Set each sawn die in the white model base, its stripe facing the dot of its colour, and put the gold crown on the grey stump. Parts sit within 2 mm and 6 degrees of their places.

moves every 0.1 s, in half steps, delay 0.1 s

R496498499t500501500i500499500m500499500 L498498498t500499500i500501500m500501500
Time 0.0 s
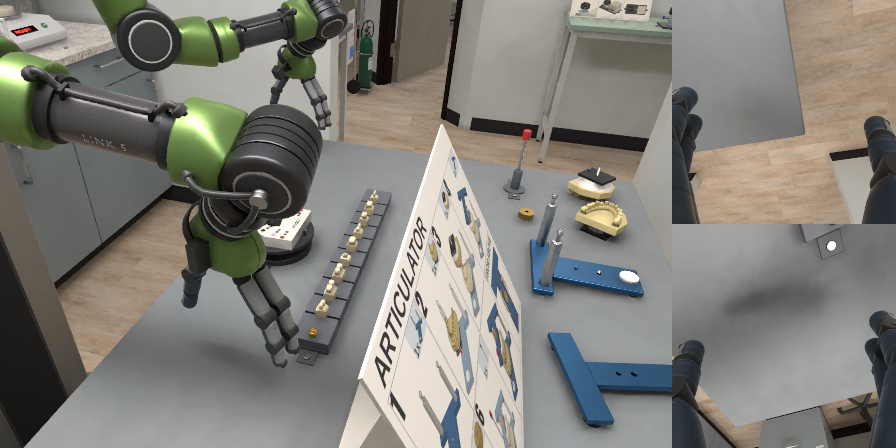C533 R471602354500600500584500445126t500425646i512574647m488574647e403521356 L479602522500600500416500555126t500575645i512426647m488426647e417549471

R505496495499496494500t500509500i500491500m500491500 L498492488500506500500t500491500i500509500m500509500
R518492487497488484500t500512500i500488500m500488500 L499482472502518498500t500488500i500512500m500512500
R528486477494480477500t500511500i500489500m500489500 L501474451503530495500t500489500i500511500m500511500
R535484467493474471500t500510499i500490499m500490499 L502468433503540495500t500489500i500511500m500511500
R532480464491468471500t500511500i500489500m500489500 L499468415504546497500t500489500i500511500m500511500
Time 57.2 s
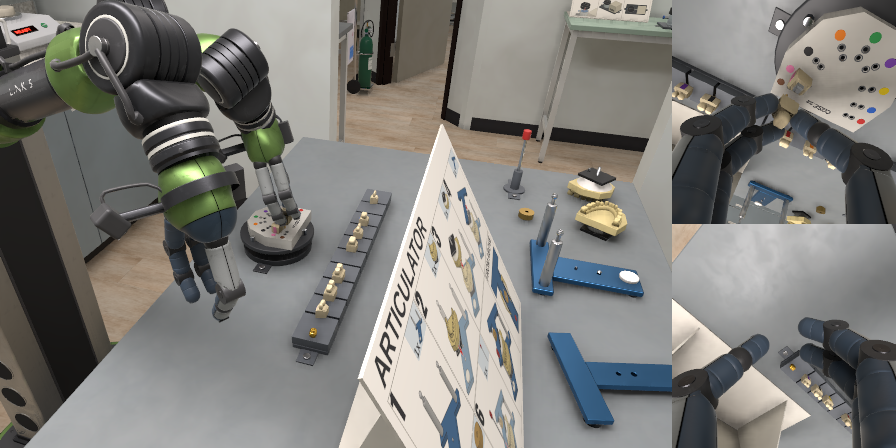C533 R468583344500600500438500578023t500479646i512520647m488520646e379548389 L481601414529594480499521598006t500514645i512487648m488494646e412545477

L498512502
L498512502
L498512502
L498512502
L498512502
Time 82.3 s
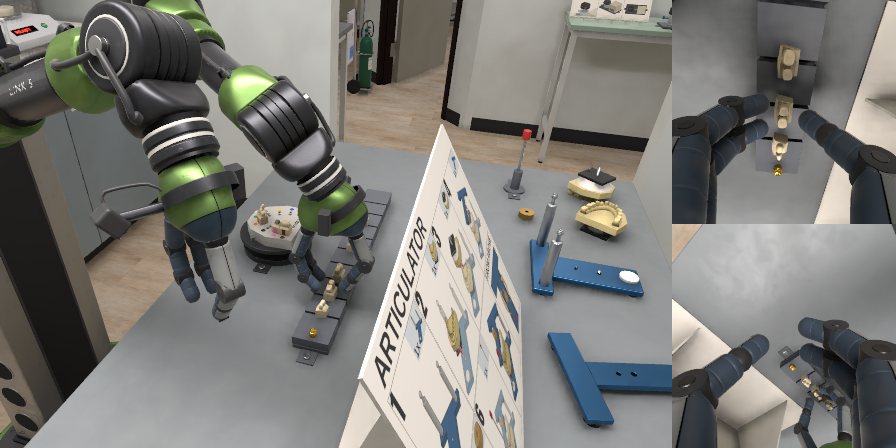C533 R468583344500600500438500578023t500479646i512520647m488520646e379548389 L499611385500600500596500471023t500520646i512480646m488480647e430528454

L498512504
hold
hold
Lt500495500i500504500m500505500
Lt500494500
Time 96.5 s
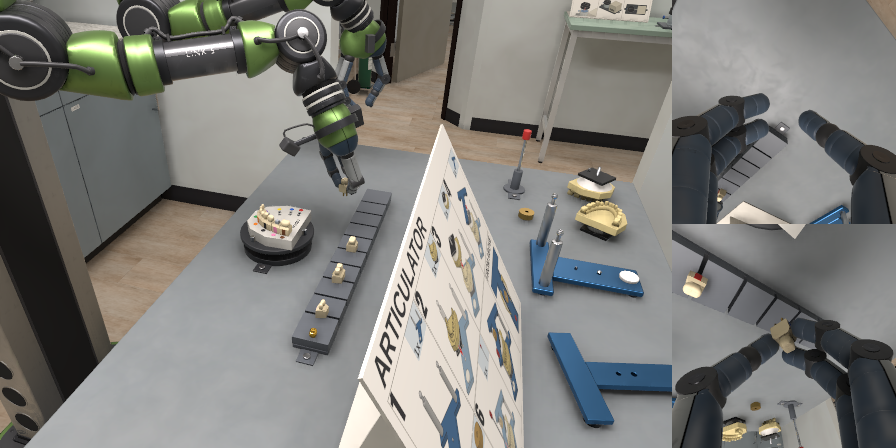C533 R504597432523594527460484590005t500487645i512514647m488505645e402540408 L512583493500600500595500532023t500521645i512480647m488481647e412548499

R453484493500550502500m500499500
R451490493500550500500
R451490493502550500500
R449494492502550500500
R449496492500550502500
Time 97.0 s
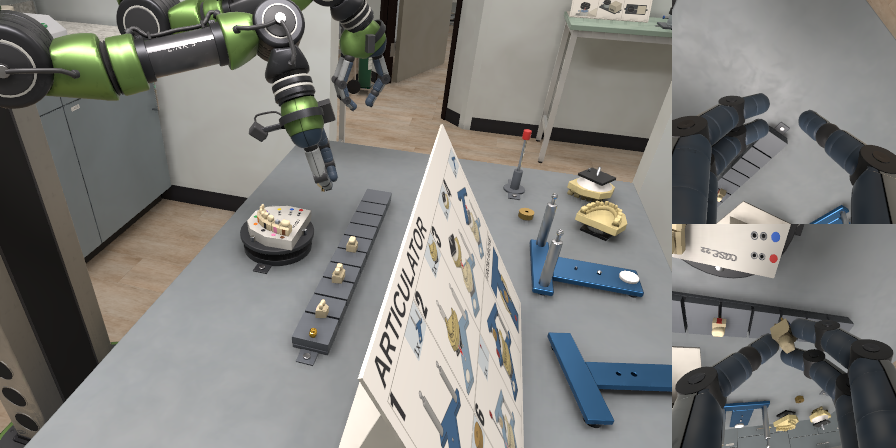C533 R495594430530594518494483598004t500487645i512514647m488504645e396543408 L512583493500600500595500532023t500521645i512480647m488481647e412548499

R449500492500550502500
R451504493500550502500
R453510493500550500500
R456516493500548500500
R464524494502538500500
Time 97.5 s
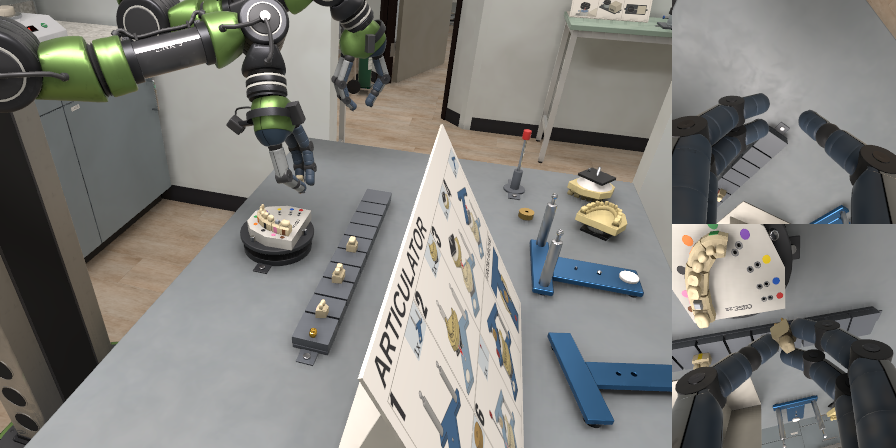C533 R485595429535594507528483594004t500487645i512514647m488504645e392544409 L512583493500600500595500532023t500521645i512480647m488481647e412548499

R474530495502528500500
R486524496
R492512497500508502500
hold
hold
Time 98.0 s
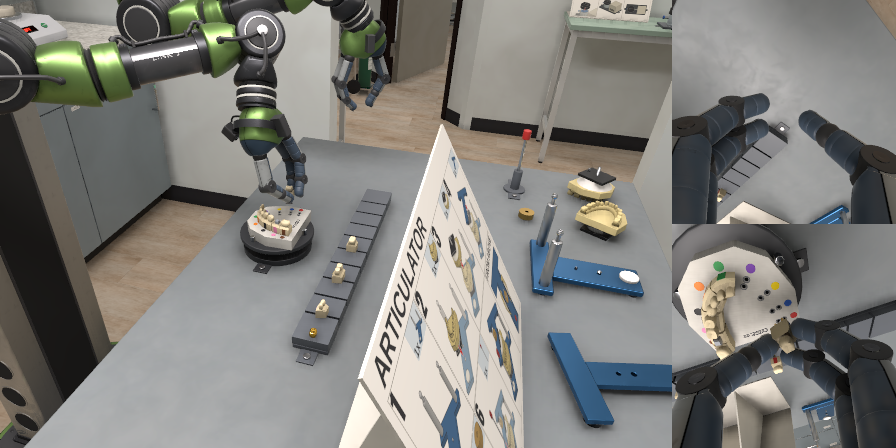C533 R482599428535594502543483589004t500487645i512514647m488504645e391545409 L512583493500600500595500532023t500521645i512480647m488481647e412548499

R498500500
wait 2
R498500498502502498500
R498506498504506498500
R498510496506508499500
R498512496
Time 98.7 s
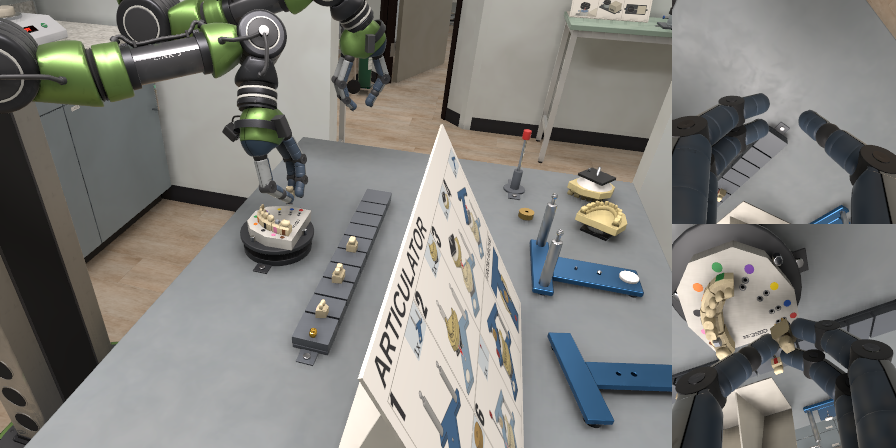C533 R482600428535594502544482588004t500487645i512514647m488504645e391544409 L512583493500600500595500532023t500521645i512480647m488481647e412548499

R498512498
R496512500
R498512500
R498512500
R498512500
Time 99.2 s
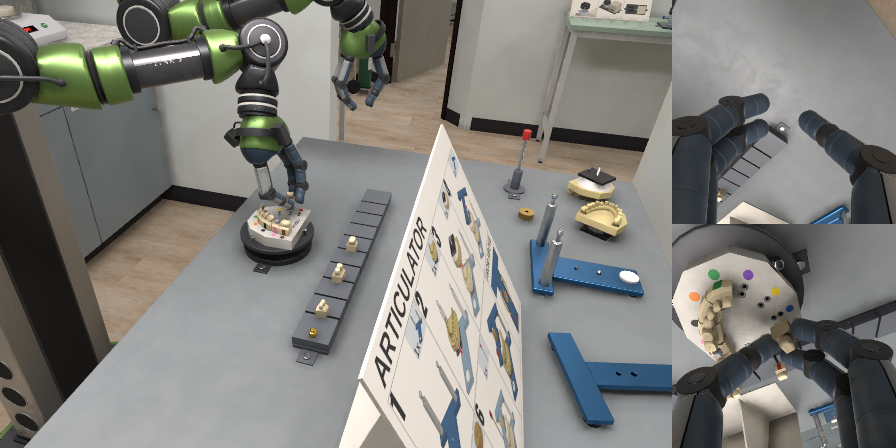C533 R482602428535594503546480586004t500487645i512514647m488504645e391545408 L512583493500600500595500532023t500521645i512480647m488481647e412548499

R496512498
R496512498
R496512498
R498510500
hold
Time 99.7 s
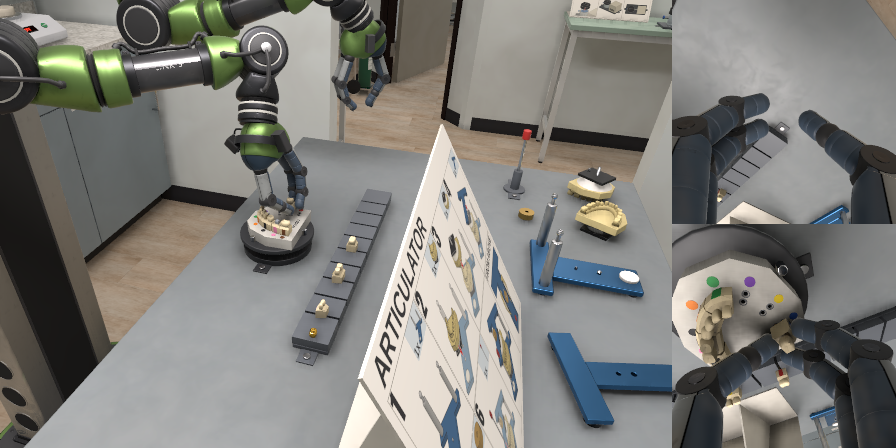C533 R482605428535594503546480586004t500487645i512514647m488504645e391545408 L512583493500600500595500532023t500521645i512480647m488481647e412548499

hold
hold
Rt500502499i500495498
Rt500501500i500498499
Rt500499500i500501500m500501500
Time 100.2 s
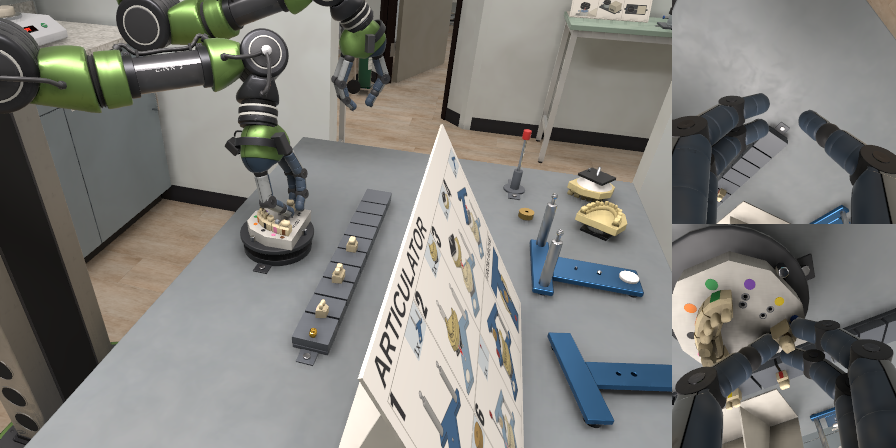C533 R482606428535594503546480586004t500487645i512514647m488504645e391544408 L512583493500600500595500532023t500521645i512480647m488481647e412548499

Rt500498500i500502500m500502500
Rt500496500i500503500m500504500
Rt500495500i500504500m500505500
Rt500491501i500505500m500512501
Rt500490502i500503500m500512502
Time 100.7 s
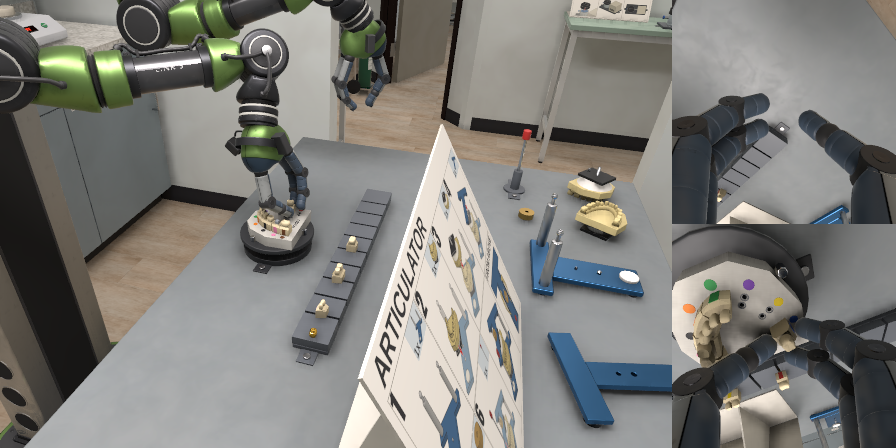C533 R482606428535594503546480586012t500484644i512519647m488509645e391544408 L512583493500600500595500532023t500521645i512480647m488481647e412548499

Rt500490502i500501500
Rt500490502m500505501
Rt500491502
R496488496t500491502
R499472494500498500500m500501500
